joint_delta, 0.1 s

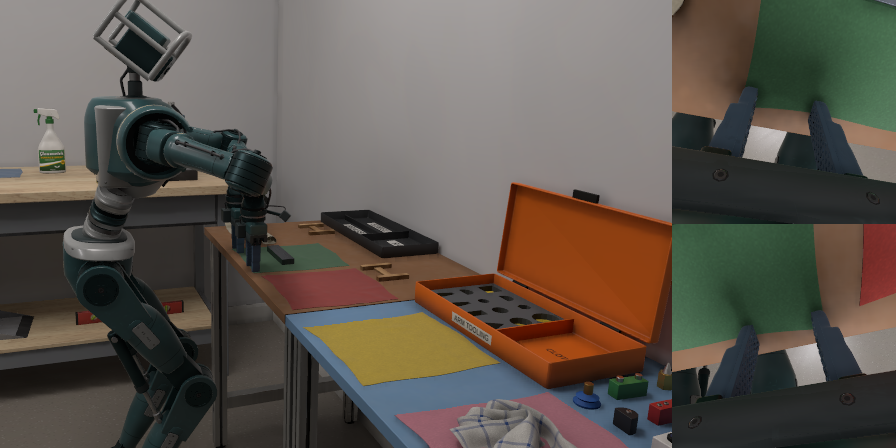R joints 79 64 -106 136 68 -76 -103, 290 -222 15, 0 1 -100, -2 -100 -1, 45. L joints 79 8 -103 110 75 -81 -76, 297 -39 16, 1 0 -100, -1 -100 0, 44. Torso joints 364. Base. Camera -182 -1872 526, 38 90 -23, 92 -39 3

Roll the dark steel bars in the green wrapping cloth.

R494498497496493504500500 L497499497497496502499500 B500500500
